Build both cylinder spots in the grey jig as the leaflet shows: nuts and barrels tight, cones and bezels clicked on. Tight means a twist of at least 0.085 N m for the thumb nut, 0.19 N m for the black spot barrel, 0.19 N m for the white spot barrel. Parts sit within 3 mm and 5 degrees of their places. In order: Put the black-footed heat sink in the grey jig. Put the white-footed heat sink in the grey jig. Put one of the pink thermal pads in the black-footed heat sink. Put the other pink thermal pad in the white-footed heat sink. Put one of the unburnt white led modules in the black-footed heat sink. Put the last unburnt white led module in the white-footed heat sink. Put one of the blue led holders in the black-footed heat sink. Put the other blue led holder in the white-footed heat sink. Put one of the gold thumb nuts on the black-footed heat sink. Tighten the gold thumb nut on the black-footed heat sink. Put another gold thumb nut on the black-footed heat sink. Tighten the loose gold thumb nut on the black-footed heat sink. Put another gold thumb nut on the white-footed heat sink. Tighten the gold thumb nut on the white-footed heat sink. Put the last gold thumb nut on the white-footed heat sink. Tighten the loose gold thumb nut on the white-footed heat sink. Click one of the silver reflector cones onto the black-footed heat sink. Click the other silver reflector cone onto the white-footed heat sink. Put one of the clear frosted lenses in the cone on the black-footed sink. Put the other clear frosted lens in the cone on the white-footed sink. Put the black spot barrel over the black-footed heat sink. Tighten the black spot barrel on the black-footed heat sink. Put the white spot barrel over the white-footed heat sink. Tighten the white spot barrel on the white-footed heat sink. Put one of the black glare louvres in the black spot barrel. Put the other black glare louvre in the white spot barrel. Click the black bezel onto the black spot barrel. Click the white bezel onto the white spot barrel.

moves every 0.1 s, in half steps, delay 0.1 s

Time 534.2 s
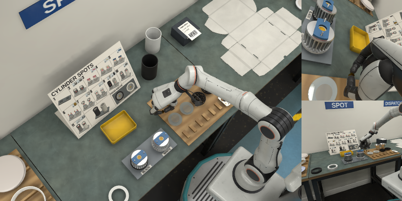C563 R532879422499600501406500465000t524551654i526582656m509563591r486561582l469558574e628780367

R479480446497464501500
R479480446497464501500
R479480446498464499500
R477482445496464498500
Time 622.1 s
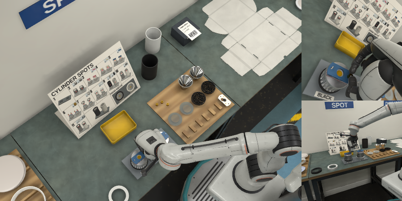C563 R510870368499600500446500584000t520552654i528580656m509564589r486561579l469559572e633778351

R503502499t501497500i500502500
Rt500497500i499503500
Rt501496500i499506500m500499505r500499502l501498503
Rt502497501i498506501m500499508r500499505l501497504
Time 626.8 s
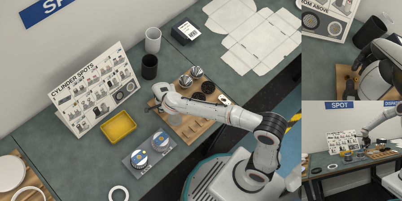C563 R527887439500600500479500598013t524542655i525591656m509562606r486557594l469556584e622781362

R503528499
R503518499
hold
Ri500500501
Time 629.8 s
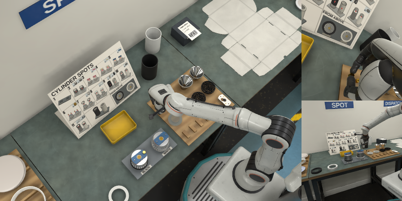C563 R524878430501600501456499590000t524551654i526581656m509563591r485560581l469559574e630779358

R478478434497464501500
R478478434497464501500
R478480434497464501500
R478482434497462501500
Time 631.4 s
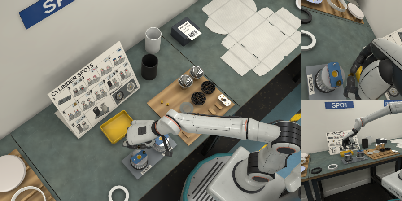C563 R503864370501600501400501498000t524551654i526581656m509563591r485560581l469559574e634778353

R484494453497474501500
R489496466497482501500
R496498480496490500500
R499496493
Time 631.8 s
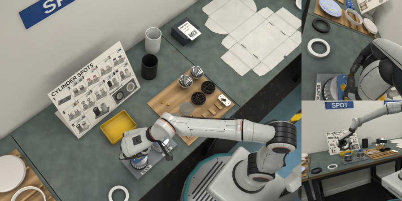C563 R499863360500600502403501478000t524551654i526581656m509563591r485560581l469559574e630779354

hold
hold
hold
hold
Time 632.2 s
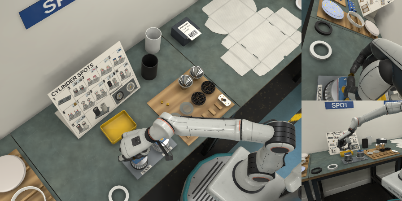C563 R498862359500600500403500476000t524551654i526581656m509563591r485560581l469559574e629779354

hold
R504500502
hold
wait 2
R502506501
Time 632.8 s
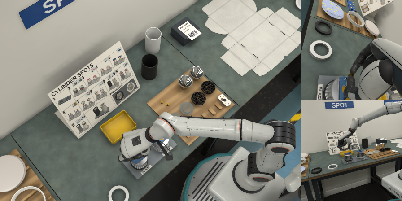C563 R499863359500600500403500476000t524551654i526581656m509563591r485560581l469559574e629779354

R504514502
R504518502
R502516501
R502512501
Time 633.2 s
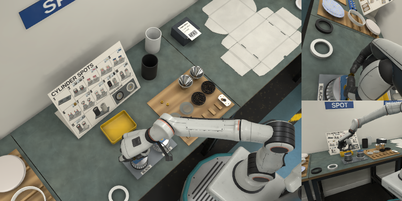C563 R499866359500600500403500476000t524551654i526581656m509563591r485560581l469559574e629779354

R502508501
R502504501
R502502501
hold
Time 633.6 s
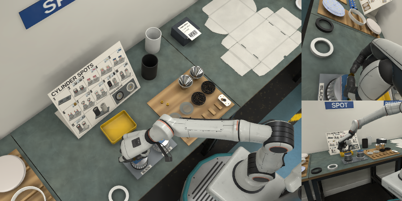C563 R498868359500600500403500476000t524551654i526581656m509563591r485560581l469559574e628779354

R503500499
hold
R504500502
hold
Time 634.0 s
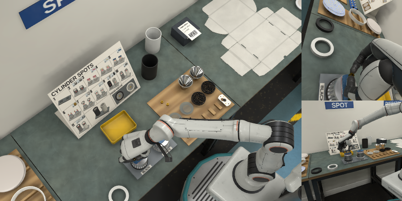C563 R499868359500600500403500476000t524551654i526581656m509563591r485560581l469559574e628779354

hold
R502498501
R502500501
hold
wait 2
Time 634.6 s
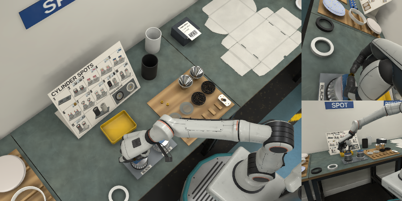C563 R499869359500600500403500476000t524551654i526581656m509563591r485560581l469559574e628779354

R502502501
R502506501
R502506501
R502504501
hold
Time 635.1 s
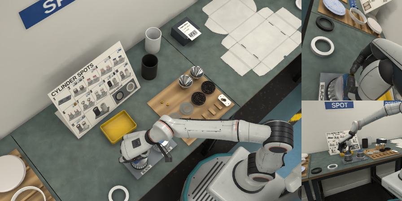C563 R499870359500600500403500476000t524551654i526581656m509563591r485560581l469559574e628779354

hold
hold
R504500500500516500500
R504500500500534500500
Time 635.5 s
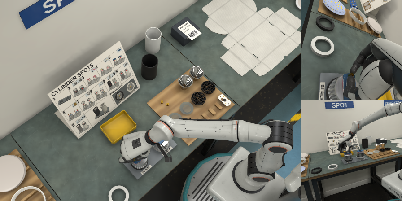C563 R499870359500600500402500478000t524551654i526581656m509563591r485560581l469559574e627779354

R504500502502542501500
R504498502502542501500
R504498500501542503500
R503500499500544500500
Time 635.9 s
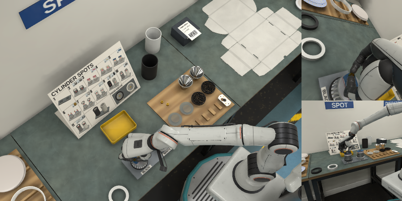C563 R499871359500600499400500509000t524551654i526581656m509563591r485560581l469559574e631778353

R503500499500544500500
R504500502502542501500
R504500500503548499500
R504500500503558499500
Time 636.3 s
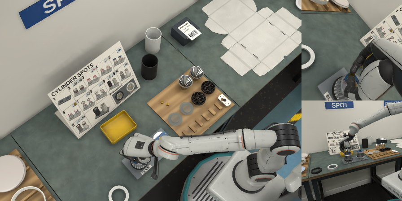C563 R499871360500600499409500542000t524551654i526581656m509563591r485560581l469559574e632778352

R503500499503564499500
R503500499503574499500
R503500499502584496500
R503500499502588496500
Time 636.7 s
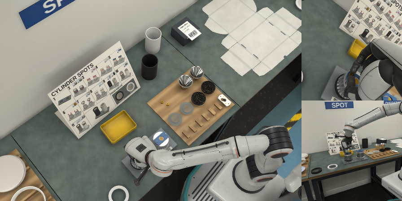C563 R500871359499600499443500582000t524551654i526581656m509563591r485560581l469559574e625779350

R503500499502588496500
R503500499502586496500
R501500498502588496500
R502500496501588498500
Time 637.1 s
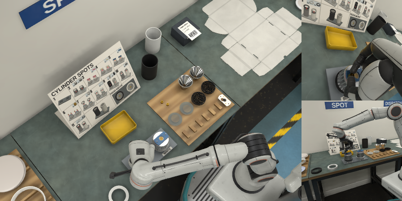C563 R500870359499600500507500600000t524551654i526581656m509563591r485560581l469559574e606785345

R502502496499582497500
R501502498499550497500
hold
R503500499499502497500t500501500i500499500
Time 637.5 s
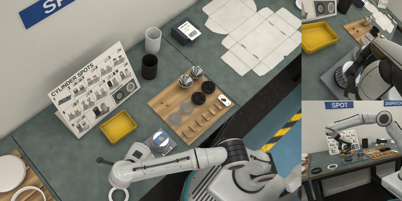C563 R500871358499600501552500585000t524551654i526581656m509563591r485560581l469559574e590795343

Rt500499500i500501500
Rt500498500i500502500
Rt500498500i500502500
Rt500497500i499502500
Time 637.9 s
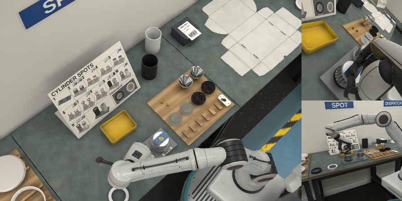C563 R500871358500600500552500585003t524549654i526583656m509563591r485560581l469559574e589796343

Ri499503500
Ri500503500m500499505r500498503l500499502
Rt501499500m500499508r500498506
Ri500501500m499500509r500499505l501497505
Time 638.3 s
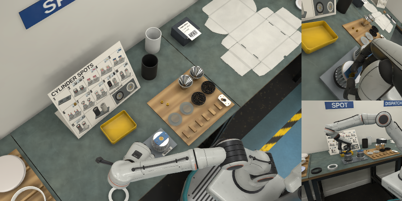C563 R500871358500600500552500585006t524547654i525586656m509563595r486559583l469558575e589796343

Rm499499508r500500503l501497505
Rm500500503r500500503l501499503
Rm500500503r500500503l501500502
Rr500500503l501500503
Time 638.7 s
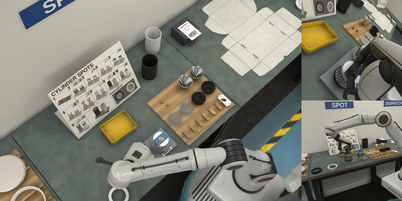C563 R500871358500600500552500585007t524546654i525587656m509562603r486558589l469555580e589796343

Rm500500502r500500503
R504496502500498500500r500500503l500500503
R504490502498484499500m500500501r500499502
R502486501498468499500r500499502
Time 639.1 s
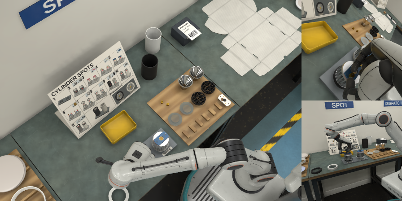C563 R500871358500600500550500587007t524546654i525587656m509562605r486558593l469555584e589796343

R504488502499446502500
R504494502499430502500
R504496502499424502500
R504496502499420502500
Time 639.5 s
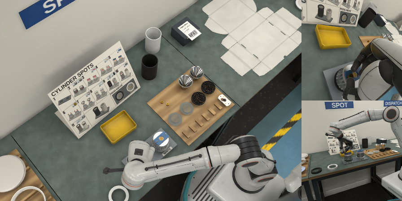C563 R500869359501600499508501600007t524546654i525587656m509562605r486557594l469555585e600789344

R504496502499420502500
R503496504500422504500
R501498503498422504500
R501496503498422504500
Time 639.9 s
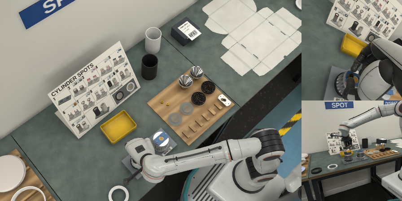C563 R500869359501600500450501586007t524546654i525587656m509562605r486557594l469555585e618781348

R501496503498428504500
R503496504498432504500
R503498504498440504500
R501498503498450504500
